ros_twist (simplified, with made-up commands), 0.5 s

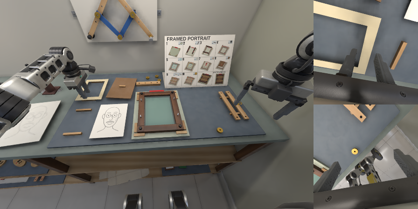R 349 -361 174, 0 0 -100, -57 -82 0, 110. L 594 350 57, 0 0 -100, -100 -1 0, 36. Base. Head -3 48. Camera 119 -5 472, 67 -4 -74, -6 -100 0

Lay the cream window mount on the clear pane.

right_twist: {linear: {x: 0.000, y: 0.000, z: 0.000}, angular: {x: 0.00, y: 0.00, z: 0.00}}
right_gripper: {position: 0.110}
left_twist: {linear: {x: -0.003, y: -0.002, z: -0.050}, angular: {x: 0.00, y: -0.01, z: 0.00}}
left_gripper: {position: 0.036}
cmd_vel: {linear: {x: 0.000, y: 0.000}, angular: {z: 0.000}}
head: {pan: 0.00, tilt: 0.00}
